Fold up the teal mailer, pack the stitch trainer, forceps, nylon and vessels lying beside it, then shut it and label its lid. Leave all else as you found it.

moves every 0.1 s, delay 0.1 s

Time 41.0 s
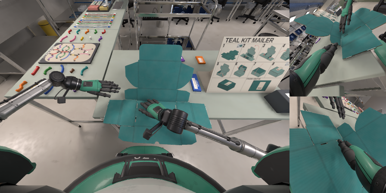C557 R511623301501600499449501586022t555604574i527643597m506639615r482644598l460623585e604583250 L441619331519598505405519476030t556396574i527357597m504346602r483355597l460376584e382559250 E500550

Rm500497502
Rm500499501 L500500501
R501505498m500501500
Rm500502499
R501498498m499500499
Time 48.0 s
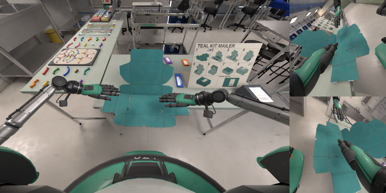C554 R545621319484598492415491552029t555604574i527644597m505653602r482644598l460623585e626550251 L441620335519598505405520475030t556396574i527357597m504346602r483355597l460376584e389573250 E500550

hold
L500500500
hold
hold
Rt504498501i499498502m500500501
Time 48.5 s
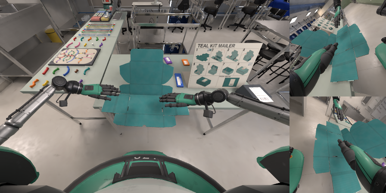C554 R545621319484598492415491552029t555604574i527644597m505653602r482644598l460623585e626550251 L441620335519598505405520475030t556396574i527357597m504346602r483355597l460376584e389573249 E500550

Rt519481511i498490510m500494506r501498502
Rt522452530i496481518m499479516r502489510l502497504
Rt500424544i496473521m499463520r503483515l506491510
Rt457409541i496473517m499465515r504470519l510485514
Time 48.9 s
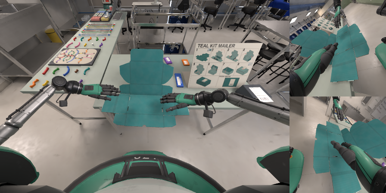C554 R545621319484598492415491552044t576577592i524631610m504640613r484638604l461622587e626550251 L441620335519598505405520475030t556396574i527357597m504346602r483355597l460376584e389573249 E500550

Rt444427523i498480511m500476509r503477513l509485513
Rt457457505m500487503r502483508l506490508
Rt481479497r501491503l503495504
Rt490492498
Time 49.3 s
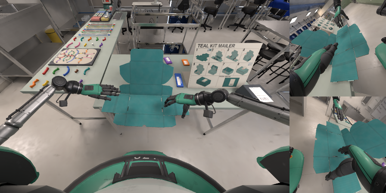C554 R545621319484598492415491552096t523493625i521607624m504608625r487611620l471605601e626550251 L441620335519598505405520475030t556396574i527357597m504346602r483355597l460376584e389573249 E500550

Rt493496499
hold
R494500505500497499500t498505501i500490501m500494500r500493500l500497502 L504502492500499500500
R483499513501493498500t499511501i500485501m500488500r500488500l500493504 L512508479500497499500
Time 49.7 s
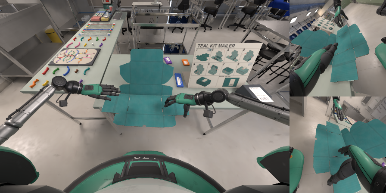C554 R545621319484598492415491552096t515488623i521606624m504607625r487607621l472603603e626550251 L441620335519598505405520475030t556396574i527357597m504346602r483355597l460376584e389573249 E500550

R472499521501488498500t500515501i500485501m500488500r500487500l500490505 L520513466501496499500
R466499525502485497500t500513500i500489500m500488500r500487500l500490504 L524515458501495498500
R463499527502484496500t500510500i500494500m500489500r500494500l500491503 L525516455501494498500
R462499528502484496500i500496500m500495500r500494500l500497501 L525516454501494498500
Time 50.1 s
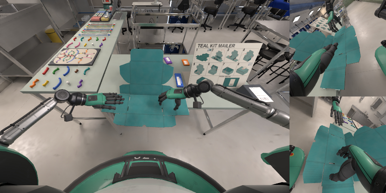C554 R534621328490599491407493536071t515504624i521588625m504592625r488591621l472592608e618560261 L449625321521598507407522469030t556396574i527357597m504346602r483355597l460376584e386571239 E500550

R462499529502484497500t500502500i500499500m500499500r500496500l500498501 L526516454501495498500
R462500528502484497500t500506500i500497500m500501500 L526516455501495498500
R466506525502486497500t500501500i500499500m500498500 L526517455500495499500
R472517520502488497500t500504500i500498500m500498500 L526517454500494499500
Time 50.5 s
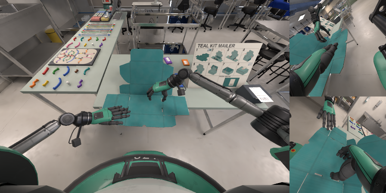C554 R518621339496600492401497513062t515509624i521585625m504588625r488586621l472589609e602568279 L460632302522597510411524462030t556396574i527357597m504346602r483355597l460376584e385567224 E500550

R482524514502492498500t500498500i500501500m500497500l500502499 L527516454501494498500
R492525506m500499500 L527516454501495498500
R499521502 L524518458501496498500
R501517499 L519521467500496499500
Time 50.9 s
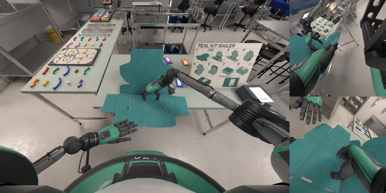C554 R512630344500600493400500503062t515509624i521585625m504586625r488586621l473587610e590571286 L471639283524596513415527455030t556396574i527357597m504346602r483355597l460376584e388566211 E500550

R500513500l499503499e498501500 L512524479
R500512500500500500500 L506525491500499500500
R500510500l499503499 L501520498
R501510500 L499511501
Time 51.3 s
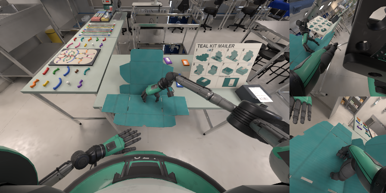C554 R512634345499600494400499503062t515508624i521585625m504584624r488586621l473587610e588573287 L475649276524596514417527452030t556396574i527357597m504346602r483355597l460376584e393569205 E500550

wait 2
Rm499503502
Rt499502500m499504502
hold
L501499502
Rt499503501m499505503
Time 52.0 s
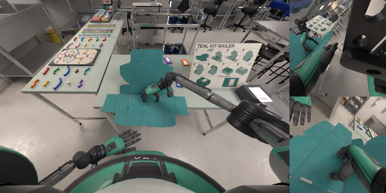C554 R511634345499600494400500503063t515507624i521585625m505584624r488586621l473587610e588573287 L475650277524596514417528452030t556396574i527357597m504346602r483355597l460376584e393570207 E500550

hold
Rm498506503 L500500502
Rt499503500
L500502502
Rt499503500m498507502 L500511502
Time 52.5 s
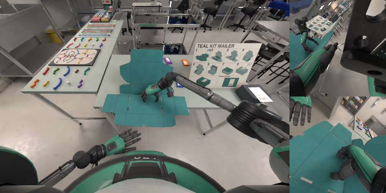C554 R511634345499600494400499503062t515507625i521585625m504584625r488586621l473587610e588573287 L475650277524596514417528452030t556396574i527357597m504346602r483355597l460376584e394570207 E500550

L501519505500499500500
L505516515500497500500
Rm498508502 L510506524499494500500
L513496524499493500500
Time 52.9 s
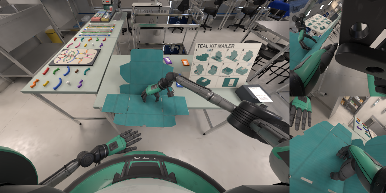C554 R511634345499600494400499503062t515508625i521585625m504584625r488586621l473587610e588573287 L476656279523596515417528451030t556396574i527357597m504346602r483355597l460376584e396574208 E500550

Rt499504500 L513490519499492501500
Rm498509502 L512484509498492503500
L511479503497492504500l500500499
L509475501496492505500l500500499
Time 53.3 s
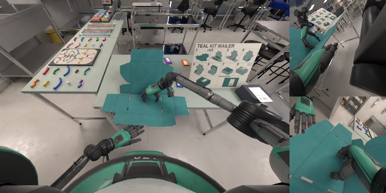C554 R512634345499600494400499503062t515508625i521585625m504585625r488586621l473587610e588573287 L481652286520597515423525442030t556396574i527357597m504346602r483355597l460377585e409582202 E500550

Rm499509501 L507472502496492506500e540503475
L506470505495492507500e541505482
Rm500509501 L506469507494493507500l500498497e539508491
Rt499502500 L506468511493493507500r499497496l500498496e532512503
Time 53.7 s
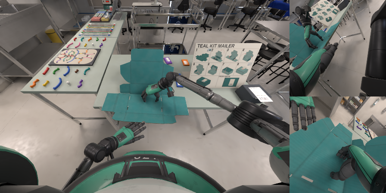C554 R512634345499600494400499504061t515509624i521585625m503586625r488586621l473587610e588573287 L484642286511599510429515432030t556396574i527357597m504346602r483357600l460379588e425584192 E500550

Rt499501500 L506469515493493507500e519518517
L507470519493493507500r499496495l499497494e507523532
Rt498500500m501507502 L507474522492493507500r499496496e503527545
L508477526491493508500r499495495l499496493e507528555
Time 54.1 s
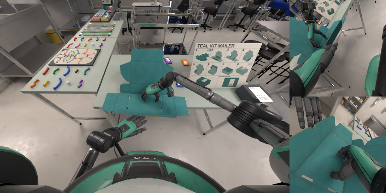C554 R512634345499600495400499504061t515510624i521585625m503586625r488586621l472587610e588573287 L486631290500600499435500424030t556396574i527357597m504346602r483357600l461380589e434591198 E500550

Rt498499500 L509481528490492508500l499498495e513526562
L509485529489492508500r497496495l499500500e515520564
Rt498499500 L508489528489493507500r496494492l500500502e513514562
Rt498498500m502507502 L507491526490494507500l500501503e510507557
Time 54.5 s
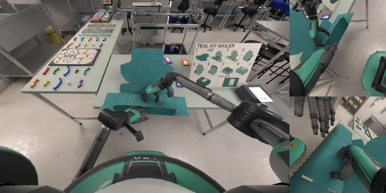C554 R512634346499600495400499504061t515510624i521585625m503586625r488586621l472588610e588573287 L488623299490598484445481418030t556396574i527357597m505347602r485357600l460377582e439601221 E500550

L507494522491495506500r496495493l501502503e507503549
Rm502507502 L504496515494496504500l500501501e504500530
Rt497498500
Rt497497500m501507502 Lm498497497r499498498
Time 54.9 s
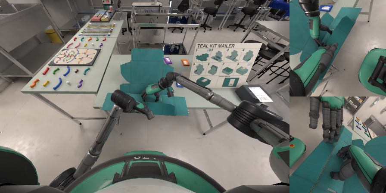C554 R512634346499600495400499504061t516509624i521585625m504586625r488586621l472588610e588573286 L491620306484594471454467418029t556396574i527357597m506349604r481352593l460378586e442602240 E500550

Lm497497496r501502503
Rt496497500 Lm497496496r502504505
L500505503m497496496e495500501
Rt496497500 L500509503m496496495e491500502
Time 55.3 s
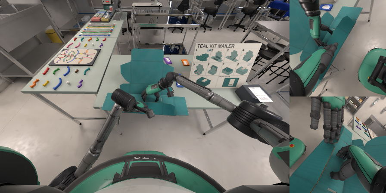C554 R511634346499600495400499504061t516509624i521585625m504586625r488586621l472588610e588573287 L491620307484594471454467418029t556396574i527357597m506348604r481353595l460378585e442602241 E500550

L499512503m497497496e488499502
Rt496496500 L499513502m497497496e488499502
L499515502m498499498e488499502
Rm502507501 L499517502m498498497e490499503
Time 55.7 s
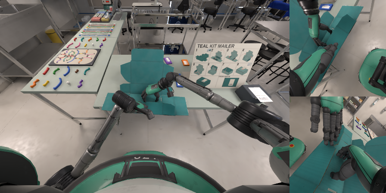C554 R512634346499600495400499504062t515509625i521585625m504586625r488586621l472588610e588573287 L491623307484595473454468417030t556396574i527357597m504345601r482355597l460378585e438602241 E500550

Rt498497499 L499514503e494499504
Lm499500499
Lm500500499
Rt499497500m502505502 Lm500500499
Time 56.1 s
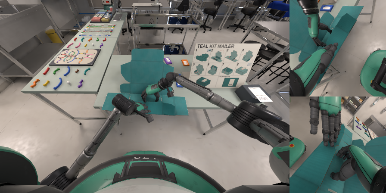C554 R512634346499600495400499504063t514508624i521585625m504587625r488586621l472588610e588573287 L491625308486596476453472416031t556396574i527357597m503344599r482355597l460378585e435602241 E500550

L499510502m500500499
Rt500497500 L499512502m500500497
L499513502m500500498
Rt500498500 L500513503m501500498
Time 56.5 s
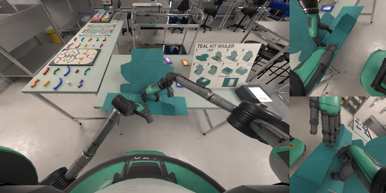C554 R512634346498600495400498504063t514508624i521585625m504586625r488586621l472588610e588573287 L491626308486596477454473416031t556396574i527357597m503343598r482355597l460378585e434602240 E500550

Rm501505502 L500513503m501501498
Rt500498501 L500513502493501503500m501501500
L499513503m502502501
Rt501498501 L499513503m502502504
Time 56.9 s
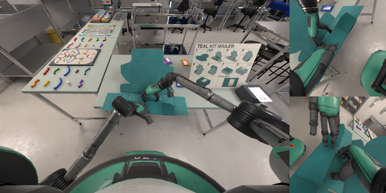C554 R512634346498600495400498504063t514508624i521585625m504586626r488586621l472588610e588573287 L491627308487597478454474415031t556396574i527357597m502343594r482355597l460378585e434602240 E500550

Rm501504501 L499514503m503503505
Rt501498500 Lm503503506
Rt501501500i500498500m500501500l500499500 L500514503m503503507
Rt502507500i500496500m500498500 L500515503m503504507
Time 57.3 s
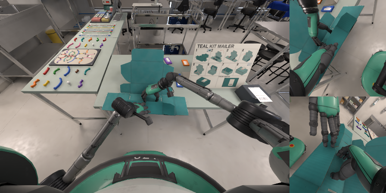C554 R512634346499600495400499504063t514508625i521585625m504586626r488586621l472588610e588573288 L491627308487597479453476415031t556396574i527357597m503343595r482355597l460378585e433601239 E500550

Rt502513499i500493500m500496499 Lm503504507
Rt503513499l500503499 L500515503
Rt503510499i500498500 L500515503m504506509
Rt503507500i500502500m501499501
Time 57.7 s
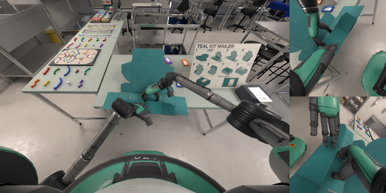C554 R512635346500600495400500504056t512510624i521579625m503584624r488586621l473584610e588573288 L491628308488597480454477415033t556396574i527357597m502341594r482355597l460378585e433601238 E500550

Rt503503500i500504500 Lm505508511
Rt502501500 Lm506509511
Rt502501500i500503500m500501501 Lm506511513
Rt502500500i500502500m500502501 L499512502m506512514
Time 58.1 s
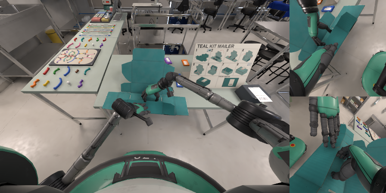C554 R512635346500600495400500504057t513510624i521582625m504583624r488586621l473585610e588573288 L492628308488597480454477414033t556396574i527357597m503341594r482355597l460378585e433601238 E500550

Ri500502500 L499504501m506512514
Rt502500501 L499495500488502505500m506512514e506500524
L498489498489502504500m504514515e504500523
Rt502499501 L496488495493503502500m501513512
